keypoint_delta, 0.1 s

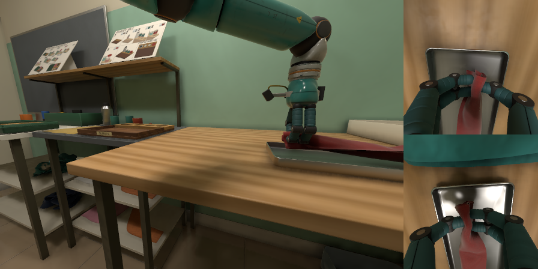R 486 81 239, 0 100 -1, -33 -1 -94, 2, tips 0 -14 130, 12 5 131, -12 6 130. L 231 82 326, -1 100 0, 32 0 95, 3, tips 0 17 131, 12 -3 130, -12 -3 131. Base. Camera 120, 0 18 98, 100 0 0

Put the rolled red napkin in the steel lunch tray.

R498515497498500496501500504t500505497i500495497m500497498 L498516496499500496502500504t500493496i500505498m500505497 B500500500
